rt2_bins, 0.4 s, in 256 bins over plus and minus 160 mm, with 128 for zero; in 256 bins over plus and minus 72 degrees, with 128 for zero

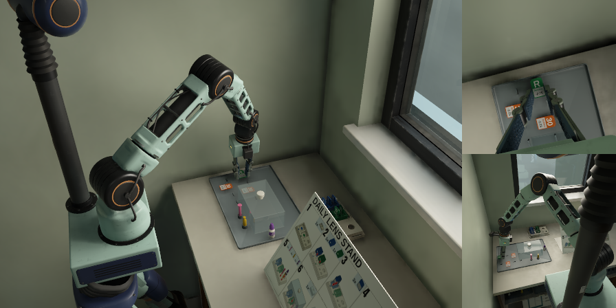R 468 361 38, 0 21 -98, 100 1 0, 28. Base. Camera 63 -978 1110, 22 79 -58, 96 -29 -4

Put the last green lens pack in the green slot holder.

0 141 116 169 128 128 131 212 128 128 128
